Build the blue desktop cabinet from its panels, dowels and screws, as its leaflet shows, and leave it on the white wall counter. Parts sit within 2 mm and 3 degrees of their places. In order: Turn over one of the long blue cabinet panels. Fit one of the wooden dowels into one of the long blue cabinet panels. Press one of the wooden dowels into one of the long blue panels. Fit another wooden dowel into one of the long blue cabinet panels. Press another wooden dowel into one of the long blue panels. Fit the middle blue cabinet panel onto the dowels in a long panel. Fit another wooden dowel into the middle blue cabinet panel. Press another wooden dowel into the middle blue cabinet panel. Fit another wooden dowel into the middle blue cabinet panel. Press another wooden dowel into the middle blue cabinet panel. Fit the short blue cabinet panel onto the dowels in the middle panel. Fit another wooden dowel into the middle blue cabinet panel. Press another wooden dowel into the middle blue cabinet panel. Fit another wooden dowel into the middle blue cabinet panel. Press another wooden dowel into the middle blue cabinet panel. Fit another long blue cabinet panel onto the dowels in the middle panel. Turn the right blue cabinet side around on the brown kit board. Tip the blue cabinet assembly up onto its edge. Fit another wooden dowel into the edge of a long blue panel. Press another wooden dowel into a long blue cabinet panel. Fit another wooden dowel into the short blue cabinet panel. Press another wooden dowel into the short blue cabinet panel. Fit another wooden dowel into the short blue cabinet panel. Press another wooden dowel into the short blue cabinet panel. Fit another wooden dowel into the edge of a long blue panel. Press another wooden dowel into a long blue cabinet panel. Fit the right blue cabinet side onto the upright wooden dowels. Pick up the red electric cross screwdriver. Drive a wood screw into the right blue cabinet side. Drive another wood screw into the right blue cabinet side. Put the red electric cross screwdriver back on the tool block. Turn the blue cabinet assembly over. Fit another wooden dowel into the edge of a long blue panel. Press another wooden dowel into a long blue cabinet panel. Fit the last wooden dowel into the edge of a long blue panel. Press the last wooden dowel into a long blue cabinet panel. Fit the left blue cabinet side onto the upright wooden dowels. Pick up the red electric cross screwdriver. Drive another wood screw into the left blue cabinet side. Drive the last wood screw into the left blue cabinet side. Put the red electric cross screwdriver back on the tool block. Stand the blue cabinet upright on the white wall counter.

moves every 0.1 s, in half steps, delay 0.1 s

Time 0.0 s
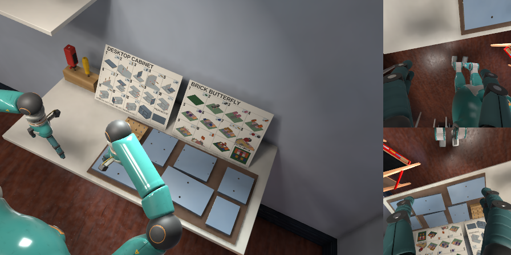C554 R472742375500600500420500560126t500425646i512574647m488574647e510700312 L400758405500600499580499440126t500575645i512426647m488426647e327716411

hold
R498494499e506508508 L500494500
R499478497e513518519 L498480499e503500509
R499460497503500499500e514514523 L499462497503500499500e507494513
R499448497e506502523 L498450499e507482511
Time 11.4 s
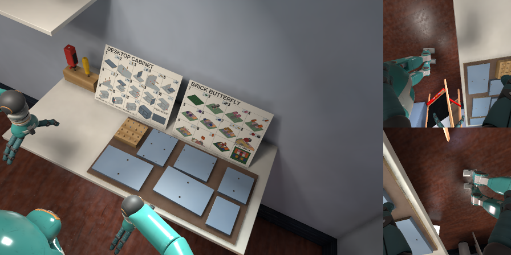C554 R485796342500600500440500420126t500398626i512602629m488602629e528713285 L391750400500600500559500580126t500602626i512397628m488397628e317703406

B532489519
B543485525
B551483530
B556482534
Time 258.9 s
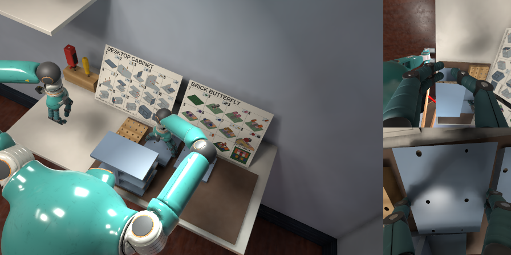C554 R504809446500600500591500458126t500423644i512576645m488576645e540723387 L410746429500600501540499592013t500516645i512486647m488486646e337687412

R566450470500464500500e548462459
R585476462500452500500e560476449
R592490453500446500500e564488442
R584498444498444499500
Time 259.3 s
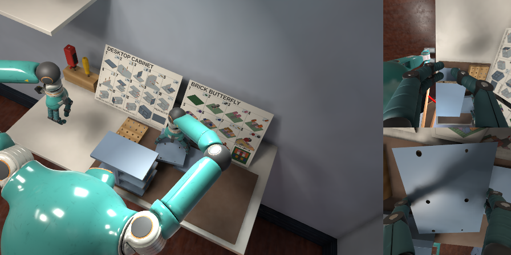C554 R520800439500600501599500486126t500423644i512576645m488576645e551715378 L410746429500600500540500592013t500516645i512486647m488486646e337686412

R564500430500442500500
R542512412498440499500
R532516403498440499500
R528514404500440500500
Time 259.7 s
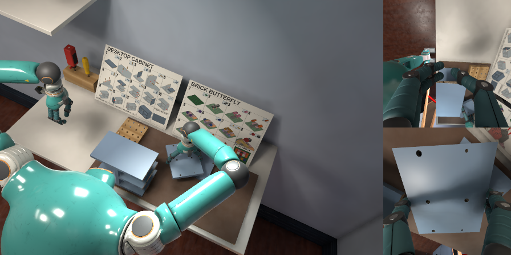C554 R533802419500600500593500536126t500423644i512576645m488576645e567714359 L410746429500600501540499592013t500516645i512486647m488486646e337687412

R528516404500440500500
R528516402498440499500e532490424
R528516402498440499500e529488421
R527516406500440500500e522492421
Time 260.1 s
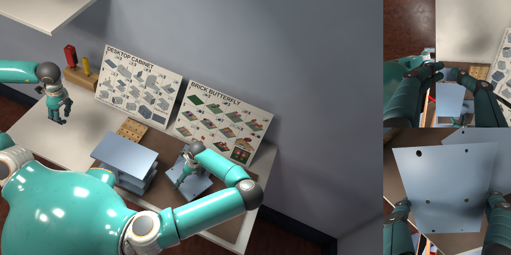C554 R539805401500600500572500569126t500423644i512576645m488576645e573712346 L410746429500600501540499592013t500516645i512486647m488486646e337687412

R525522413498446499500
R520524429500456500500
R512534454498474499500
R505534483498488499500
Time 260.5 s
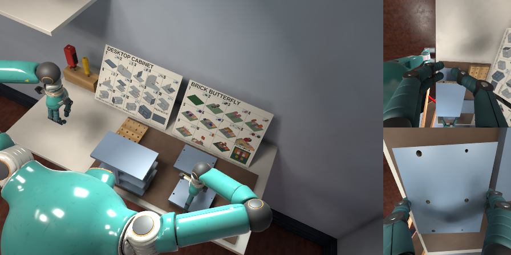C554 R544811383500600500542500591126t500423644i512576645m488576645e577712330 L410746429500600501540500592013t500516645i512486647m488486646e337686412

R501528496
R500516500
R500506500
R500508500t500523507i500481506m500481506
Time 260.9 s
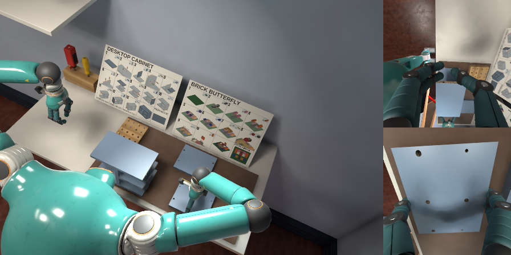C554 R544815382500600500539500592126t500423644i512576645m488576645e577714331 L410746429500600501540499592013t500516645i512486647m488486646e337686412

Rt500508503i500494503m500494503
Rt500499500i500501500m500501500
Rt500498500i500502499m500502499
Rt500497499i500502498m500502498
Rt500497499i500504497m500504497
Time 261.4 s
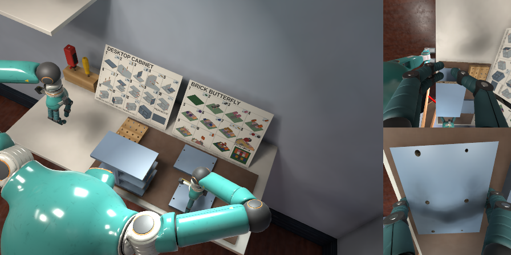C554 R544816383500600500539500592126t500419643i512579644m488579644e577715331 L410746429500600500540500592013t500516645i512486647m488486646e337686412

Rt500491493i500511492m500511492
Rt500491493i500512492m500512492
Rt500492494i500508495m500508495
Rt500499499i500500501m500500501
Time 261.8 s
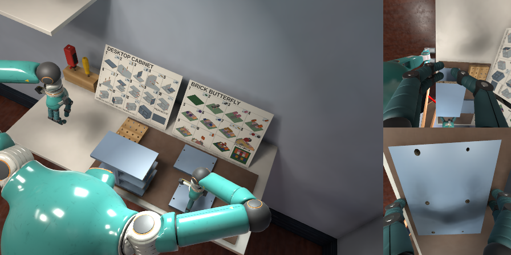C554 R544816382500600500539500592126t500411637i512589637m488588637e578715331 L410746429500600501540499592013t500516645i512486647m488486646e337686412

Rt500502502i500496503m500497503
Rt500503502
Ri500498501
hold
hold
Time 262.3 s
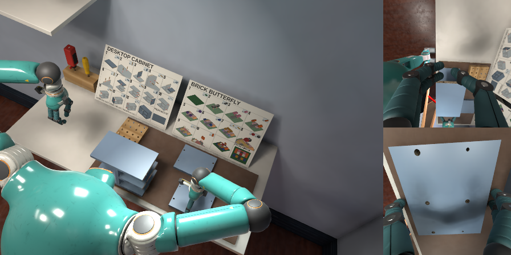C554 R544816382500600500539500592126t500412638i512586639m488587639e577715331 L410746429500600501540499592013t500516645i512486647m488486646e337686412

R500484500502500501500
R500466500
R500450500499502502500
R497444501496506505500
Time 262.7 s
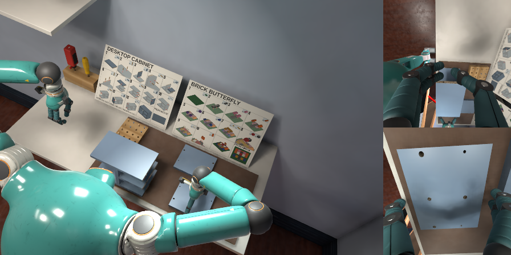C554 R544810382499600500540500592126t500412638i512586639m488587639e578712328 L410746429500600501540499592013t500516645i512486647m488486646e337686412

R492450506493510515500
R486464506491516522500
R483478507490520526500
R483488507489520528500t500504503i500496503m500493504
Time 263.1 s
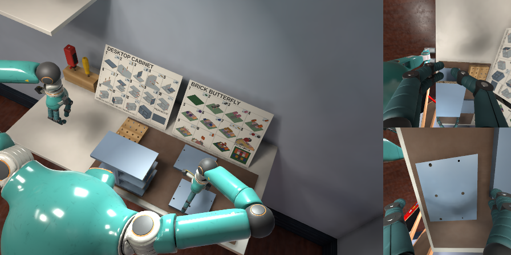C554 R541802383487599496547510587126t500412638i512586639m488587639e577709325 L410746429500600501540499592013t500516645i512486647m488486646e337686412

R481492507489520528500t500512507i500489507m500485507
R481494507490520526500t500512507i500488507
R481492507490520526500t500511505i500488505m500489504
R483492507489522528500t500508502i500488502m500490501e501504504
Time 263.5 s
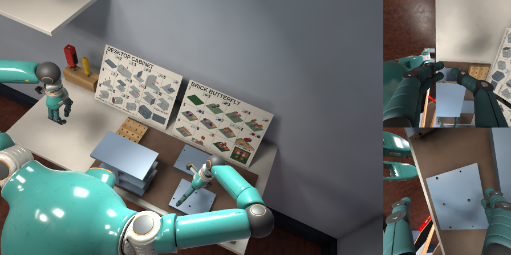C554 R537799385466594492556527578126t500423644i512576645m488574646e578711326 L410746429500600501540499592013t500516645i512486647m488486646e337686412

R484494505489522528500t500506501i500489501m500486501
R481494507490520526500t500504500i500488500m500488500
R482492505490520526500t500506500i500488500m500488500
R481492507490520526500t500510500i500488500m500488500
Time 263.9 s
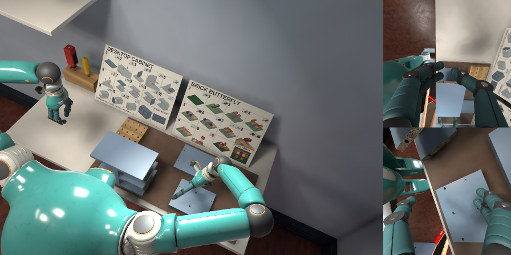C554 R532798386447584491560545566113t500431646i512561647m488559647e578713327 L410746429500600501540499592013t500516645i512486647m488486646e337687412

R481494507490520526500t500510500i500488500m500488500
R482494505490520526500t500510500i500488500m500488500
R482494505491520529500t500508500i500488500m500488500
R482494505491520529500t500509500i500488500m500488500
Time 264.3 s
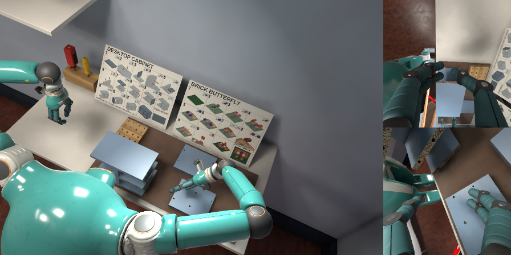C554 R528795388430571495559562552086t500443646i512547647m488545647e578716327 L410746429500600501540499592013t500516645i512486647m488486646e337687412

R482494505490522526500t500509500i500488500m500488500
R479492506490522526500t500510500i500488500m500488500
R479494506490520526500t500510500i500488500m500488500
R480494504489520528500t500510500i500488500m500495500
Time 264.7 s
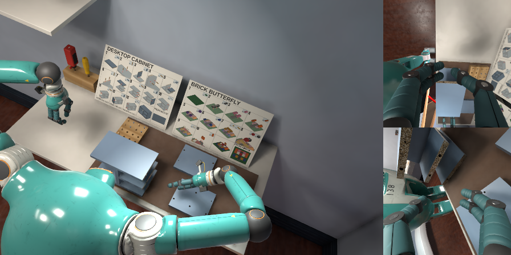C554 R523793389416555502551577538061t500454646i512533647m488531647e579720325 L410746429500600501540499592013t500516645i512486647m488486646e337687412

R482494505489520528500t500511500i500495500m500495500
R482494505490520526500t500512500i500495500m500496500
R480494504490520526500t500512500
R478494504490520526500t500502500i500498500m500499500
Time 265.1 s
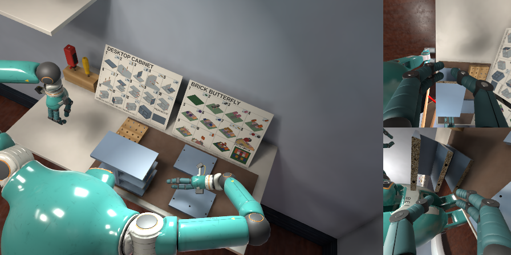C554 R519792391408537512539589524040t500467646i512524647m488524647e579725324 L410746429500600501540499592013t500516645i512486647m488486646e337687412

R478494504490522526500t500507498i500493498m500493498
R480492504489522528500t500505500i500499500m500499500e500516492
R480492504491520529500t500508498i500496499m500496499
R477494506492520527500t500515496i500491498m500491498
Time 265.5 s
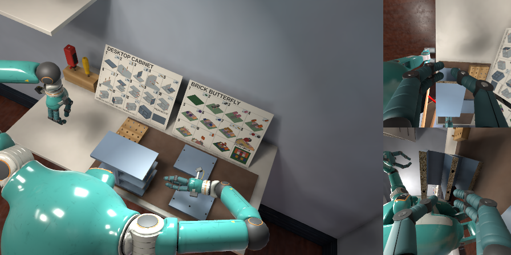C554 R514790392405519524523597512029t500474645i512520646m488521646e580729322 L410746429500600501540499592013t500516645i512486647m488486646e337687412

R475498505490520526500t500501501i500503501m500502501
R474504504490520526500t500497502i500505501
R470518508492516520500
R472530510496510513500
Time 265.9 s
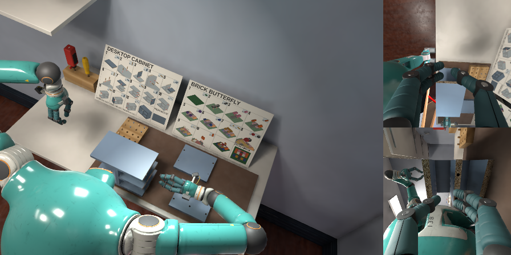C554 R509790393407503537505600502026t500478645i512521646m488521647e580735320 L410746429500600501540499592013t500516645i512486647m488486646e337687412

R476530509498506508500
R486524506
R492516504
R495510503
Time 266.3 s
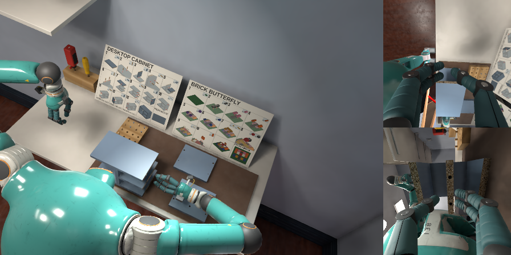C554 R504795395409500541500600501029t500477646i512523646m488522647e579742322 L410746429500600501540499592013t500516645i512486647m488486646e337687412

hold
hold
hold
R484502505
R466506515e495510522
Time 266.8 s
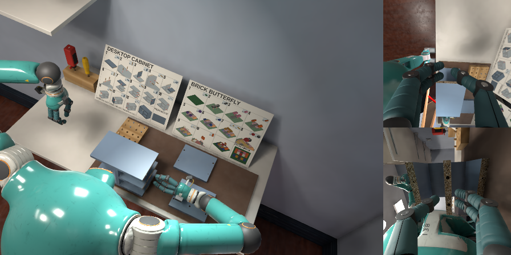C554 R504796396409500541500600501029t500477646i512523646m488522647e578743323 L410746429500600501540499592013t500516645i512486647m488486646e337687412

R451506523
R441502528
R437502529
R439500527
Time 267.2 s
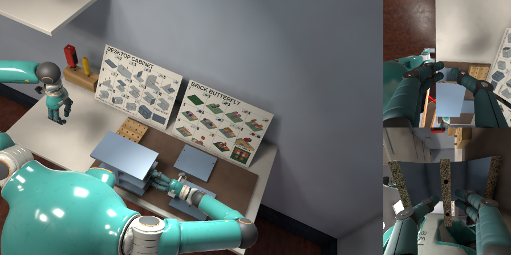C554 R494797400409500540500600501029t500476646i512523647m488522647e577748328 L410746429500600501540499592013t500516645i512486647m488486646e337686412

R447500523e488522532
R457500518
R469500513
R480498511
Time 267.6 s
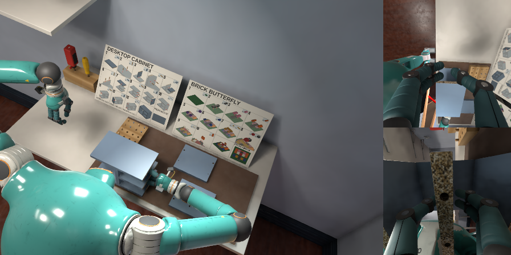C554 R482797405409500540500600500029t500476646i512523647m488522647e574753335 L410746429500600501540500592013t500516645i512486647m488486646e337687412

R490500505
R497500501
hold
Rt500505500i500496500m500495500
Rt500512500i500488500m500488500
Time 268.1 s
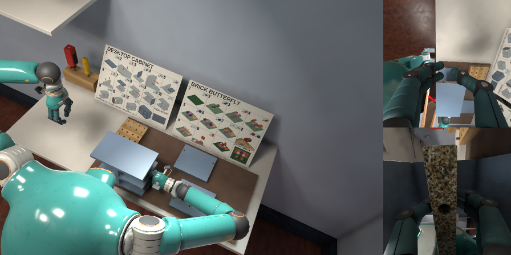C554 R480797406409500541500600501029t500476646i512523647m488522647e573754336 L410746429500600501540499592013t500516645i512486647m488486646e337687412

hold
Rt500509497i500493498m500492498
Rt500519490i500488494m500486493
Rt500524486i500484492m500482491
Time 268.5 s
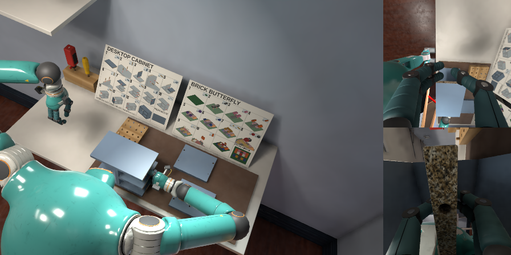C554 R480797406409500541500600501013t500484646i512514647m488514647e573754336 L410746429500600501540499592013t500516645i512486647m488486646e337687412

hold
Rt500527484i500481491m500479489
Rt500528483i500479490m500477488
Rt500529482
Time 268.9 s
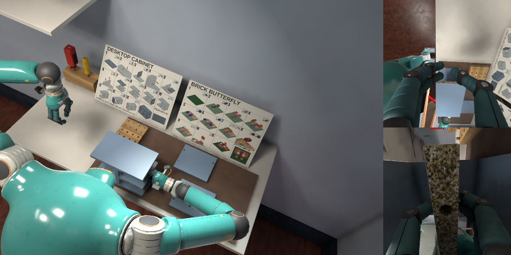C554 R479797406409500540500600501010t500486645i512513646m488513646e573754336 L410746429500600501540499592013t500516645i512486647m488486646e337687412

Ri500478489m500476488
R503498499498500499500t500530481m500476487
R495486503494500492500
R487470507493500483500
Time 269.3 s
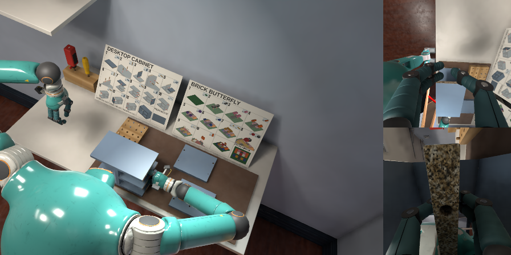C554 R479797406409500541500600500010t500487644i512513645m488513646e573754336 L410746429500600501540500592013t500516645i512486647m488486646e337687412

R475448513489500474500i500475488m500473486
R463432518485498468500i500473487m500471485
R459430519483498466500
R456436520486500464500
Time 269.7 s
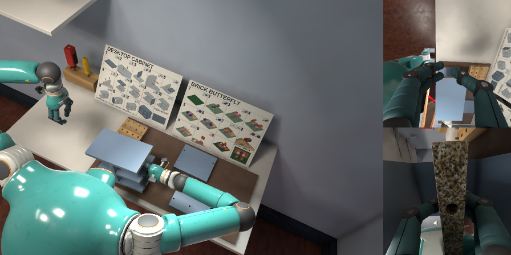C554 R475789409411522539520598491009t500489643i512515646m488515646e575740342 L410745429500600501540499592013t500516645i512486647m488486646e337687412

R454444521485500466500
R451450523485498468500
R453454523487498469500
R453458523487498467500
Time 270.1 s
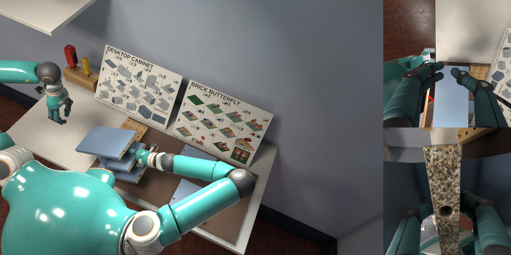C554 R465779413420549534545587479009t500488644i512515645m488515646e566711359 L410746429500600501540499592013t500516645i512486647m488486646e337687412

R463460518487498467500
R479458512487496469500
R493458508489494469500
R501460509489490467500e342382476
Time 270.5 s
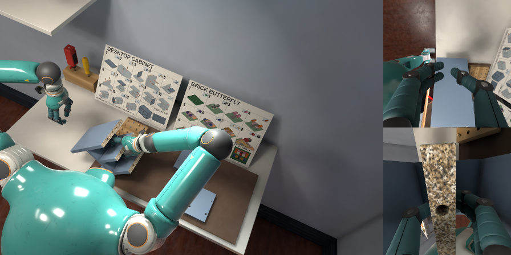C554 R458772416435572526566570471010t500488644i512515645m488514646e539678370 L410746429500600501540500592013t500516645i512486647m488486646e337687412

R506464508490484465500e357418475
R512470508490480465500e387452480
R517478505491478468500e418476487
R522488505494474471500e444492497
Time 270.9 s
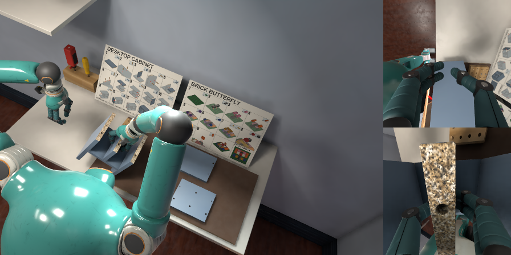C554 R459766417454588513584548475009t500488644i512514645m488514646e508659366 L410746429500600501540499592013t500516645i512486647m488486646e337686412

R525494501496472472500e470500503
R525496499498470474500e487504507
R528502498499468477500e499508510
R530502497503466478500e512508508
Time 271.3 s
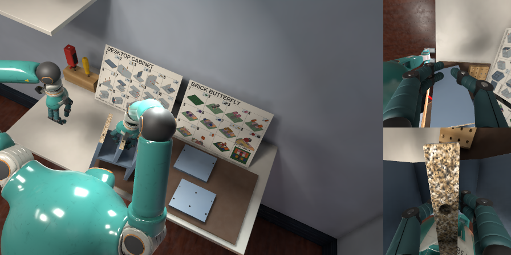C554 R465766417473596501596527492009t500488644i512514645m488514646e500658366 L410746429500600501540499592013t500516645i512486647m488486646e337686412

R533504496502464480500e519508508
R534504492503464482500e523508507
R536502490505462485500e530506503
R539502489504462487500e541508502
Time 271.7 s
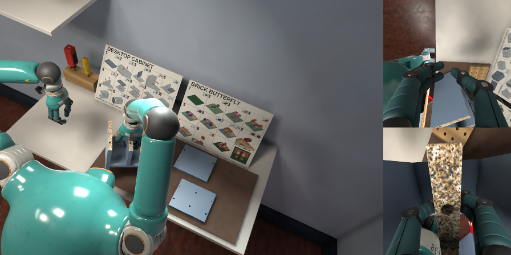C554 R472768416489599498598511518009t500488644i512514645m488514646e503660368 L410746429500600501540499592013t500516645i512486647m488486646e337686412

R543504490504462489500e549512503
R545502489504460493500e558512497
R543500488504460495500e566516495
R541500490503466497500e566520495
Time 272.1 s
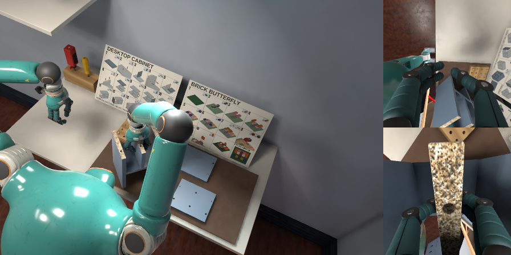C554 R481770414498600499588502547009t500488644i512514645m488514646e513662368 L410746429500600501540500592013t500516645i512486647m488486646e337687412

R531504495503474499500e552522500
R516520497500486500500e536530513
R503524499e522526515
R498516499e509516511
